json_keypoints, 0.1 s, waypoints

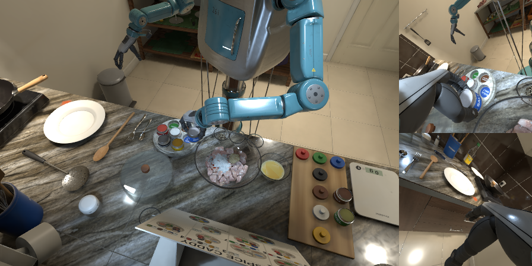R 382 -405 103, 0 0 -100, 100 0 0, 96, tips 15 -12 123, 21 106 124, 4 106 125. L 415 206 135, 0 0 -100, -19 98 0, 43, tips 15 -19 124, 24 -77 126, 6 -78 125. Base. Camera 728 645 796, -38 -50 -78, -79 61 -1
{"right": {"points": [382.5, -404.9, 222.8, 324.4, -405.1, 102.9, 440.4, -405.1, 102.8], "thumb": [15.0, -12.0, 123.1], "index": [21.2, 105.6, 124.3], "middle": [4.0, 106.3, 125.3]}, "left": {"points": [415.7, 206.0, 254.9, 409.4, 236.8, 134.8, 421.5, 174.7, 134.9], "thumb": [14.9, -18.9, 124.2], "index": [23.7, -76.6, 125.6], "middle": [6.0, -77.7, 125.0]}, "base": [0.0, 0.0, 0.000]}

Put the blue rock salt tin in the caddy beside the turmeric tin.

{"right": {"points": [382.8, -404.4, 222.5, 324.7, -404.5, 102.5, 440.7, -404.6, 102.4]}, "left": {"points": [405.2, 154.3, 237.5, 408.0, 178.5, 117.5, 402.1, 130.1, 117.5], "thumb": [16.4, -33.8, 121.4], "index": [22.8, -68.7, 124.6], "middle": [6.0, -69.3, 123.0]}, "base": [-0.1, -0.1, 0.000]}
